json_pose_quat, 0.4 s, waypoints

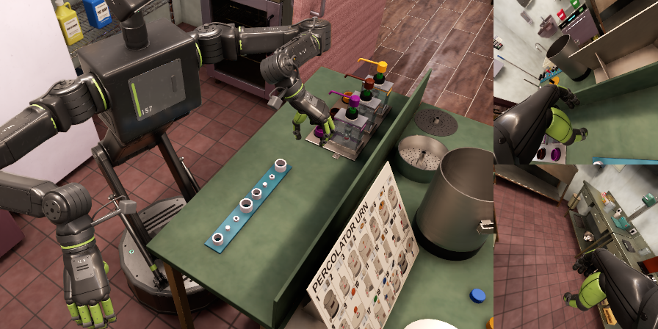R 541 -398 264, 1 0 -100, 93 -37 1, 50, tips 15 14 124, 21 79 125, 4 80 125, -12 80 122, -27 82 109. L 460 246 268, 0 1 -100, -81 -58 -1, 49, tips 15 -15 125, 24 -79 126, 6 -79 125, -10 -40 66, -21 -39 60. Base. Camera 1016 -423 1066, -54 43 -73, 63 78 -1
{"right": {"position": [0.541, -0.398, 0.264], "rotation": [0.002, 0.826, 0.563, 0.002], "gripper": 0.050, "thumb": [0.015, 0.014, 0.124], "index": [0.021, 0.079, 0.125], "middle": [0.004, 0.080, 0.125], "ring": [-0.012, 0.080, 0.122], "little": [-0.027, 0.082, 0.109]}, "left": {"position": [0.460, 0.246, 0.268], "rotation": [0.004, -0.889, 0.457, 0.001], "gripper": 0.049, "thumb": [0.015, -0.015, 0.125], "index": [0.024, -0.079, 0.126], "middle": [0.006, -0.079, 0.125], "ring": [-0.010, -0.040, 0.066], "little": [-0.021, -0.039, 0.060]}, "base": [0.000, 0.000, 0.000]}

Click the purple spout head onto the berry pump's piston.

{"right": {"position": [0.541, -0.397, 0.264], "gripper": 0.051, "thumb": [0.015, 0.015, 0.124], "index": [0.021, 0.080, 0.125], "middle": [0.004, 0.079, 0.125], "ring": [-0.012, 0.081, 0.122]}, "left": {"position": [0.461, 0.244, 0.264], "rotation": [0.002, -0.888, 0.459, -0.001], "gripper": 0.050, "index": [0.024, -0.080, 0.126]}}
